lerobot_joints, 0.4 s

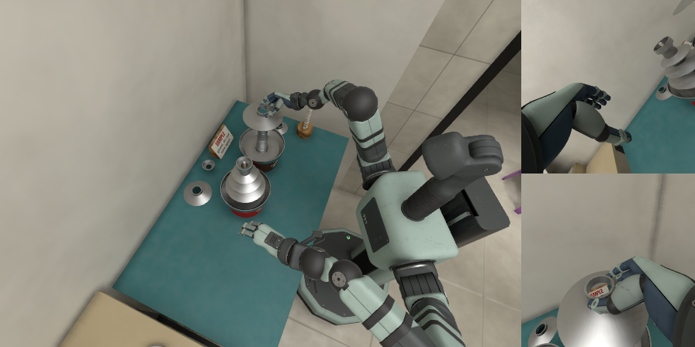R joints 154 -1 -76 129 -57 20 49, 423 -487 340, 80 24 -55, 27 -96 -2, 31, tips 14 9 105, 12 66 105, 6 38 53, -8 36 47. L joints 151 35 57 117 27 3 -39, 503 23 382, 36 -25 -90, -68 59 -44, 65, tips 13 0 105, 17 -78 105, 3 -78 105, -11 -79 102. Torso joints 630. Base. Camera 534 260 1135, -7 -50 -86, -99 10 2
{"right_j1.pos": 154.2, "right_j2.pos": -0.7, "right_j3.pos": -75.6, "right_j4.pos": 129.3, "right_j5.pos": -57.5, "right_j6.pos": 19.8, "right_j7.pos": 49.0, "right_grip.pos": 38, "right_thumb_x.pos": 13.8, "right_thumb_y.pos": 9.1, "right_thumb_z.pos": 104.6, "right_index_x.pos": 12.0, "right_index_y.pos": 66.5, "right_index_z.pos": 105.2, "right_middle_x.pos": 5.6, "right_middle_y.pos": 38.0, "right_middle_z.pos": 52.6, "right_ring_x.pos": -8.4, "right_ring_y.pos": 36.2, "right_ring_z.pos": 46.6, "left_j1.pos": 150.6, "left_j2.pos": 34.9, "left_j3.pos": 56.5, "left_j4.pos": 116.7, "left_j5.pos": 27.4, "left_j6.pos": 2.6, "left_j7.pos": -38.6, "left_grip.pos": 81, "left_thumb_x.pos": 12.6, "left_thumb_y.pos": -0.1, "left_thumb_z.pos": 104.6, "left_index_x.pos": 17.3, "left_index_y.pos": -78.1, "left_index_z.pos": 105.4, "left_middle_x.pos": 3.4, "left_middle_y.pos": -78.1, "left_middle_z.pos": 105.5, "left_ring_x.pos": -10.7, "left_ring_y.pos": -78.6, "left_ring_z.pos": 102.4, "t1.pos": 629.8, "forward.pos": 0.0, "left.pos": 0.0, "turn_left.pos": 0.0}

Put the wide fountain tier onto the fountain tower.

{"right_j1.pos": 152.5, "right_j2.pos": 3.4, "right_j3.pos": -73.2, "right_j4.pos": 132.3, "right_j5.pos": -58.4, "right_j6.pos": 27.0, "right_j7.pos": 42.2, "right_grip.pos": 19, "right_thumb_x.pos": 14.6, "right_thumb_y.pos": 22.6, "right_thumb_z.pos": 103.2, "right_index_x.pos": 13.5, "right_index_y.pos": 53.9, "right_index_z.pos": 103.6, "right_middle_x.pos": 5.6, "right_middle_y.pos": 38.0, "right_middle_z.pos": 52.5, "right_ring_x.pos": -8.4, "right_ring_y.pos": 36.2, "right_ring_z.pos": 46.5, "left_j1.pos": 150.6, "left_j2.pos": 34.8, "left_j3.pos": 56.5, "left_j4.pos": 116.7, "left_j5.pos": 27.4, "left_j6.pos": 2.6, "left_j7.pos": -38.6, "left_grip.pos": 81, "left_thumb_x.pos": 12.7, "left_thumb_y.pos": -1.0, "left_thumb_z.pos": 104.6, "left_index_x.pos": 17.2, "left_index_y.pos": -77.5, "left_index_z.pos": 105.4, "left_middle_x.pos": 3.4, "left_middle_y.pos": -77.7, "left_middle_z.pos": 105.5, "left_ring_x.pos": -10.6, "left_ring_y.pos": -78.1, "left_ring_z.pos": 102.3, "t1.pos": 629.8, "forward.pos": 0.0, "left.pos": 0.0, "turn_left.pos": 0.0}
